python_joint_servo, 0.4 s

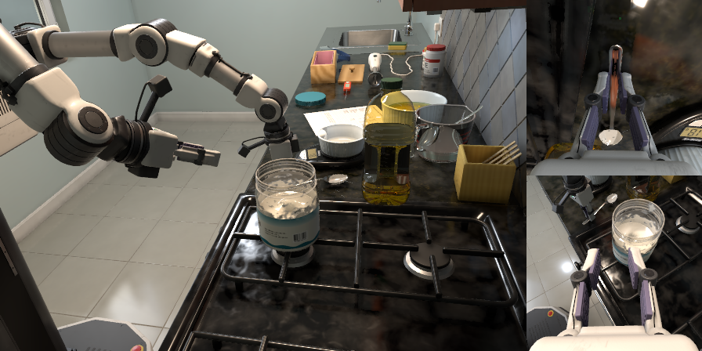R joints 132 1 97 94 -48 41, 673 -93 264, 44 75 -50, 86 -50 0, 34. L joints 96 -2 42 -2 -48 19, 748 237 17, 11 3 -99, -27 96 -1, 12. Torso joints 782. Camera 945 -688 567, -24 84 -48, 97 22 -9
right.servo_j([2.312, 0.020, 1.700, 1.645, -0.844, 0.718])
right.gripper.move(0.034)
left.servo_j([1.681, -0.027, 0.732, -0.034, -0.833, 0.325])
left.gripper.move(0.012)
torso.move(0.782)

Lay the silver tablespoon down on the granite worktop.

left.servo_j([1.683, -0.028, 0.733, -0.037, -0.834, 0.328])
left.gripper.move(0.030)
